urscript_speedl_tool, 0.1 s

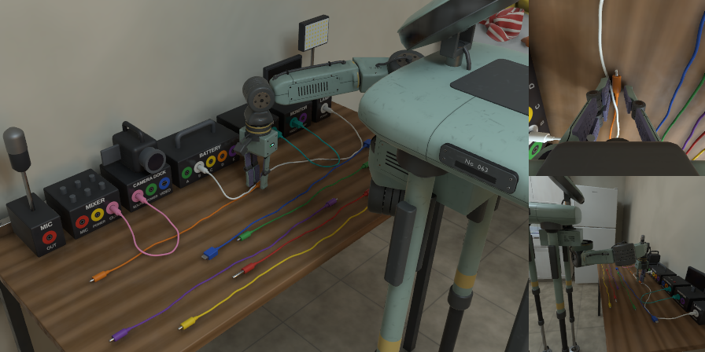R -13 880 1309, 0 100 0, 80 0 -61, 23. Base. Camera 905, 0 55 83, 100 0 0

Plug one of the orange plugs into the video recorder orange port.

speedl(in_tool([0.001, 0.000, 0.005, 0.00, 0.00, 0.00]), a=5)
rq_move(206)
set_base([0.000, 0.000, 0.00])
